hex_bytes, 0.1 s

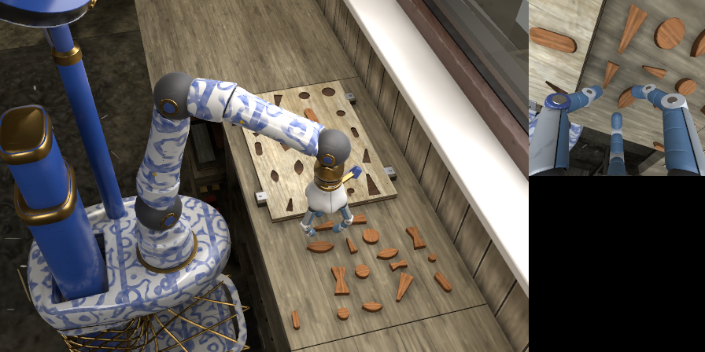R 129 1086 817, -1 100 1, 17 1 -98, 48, tips 0 -32 147, 28 16 146, -28 16 146. Base. Camera 1943, 0 75 66, 100 0 0

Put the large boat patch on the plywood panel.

7EC8768487FC7F9867A8A800800800800800800800800800800800800
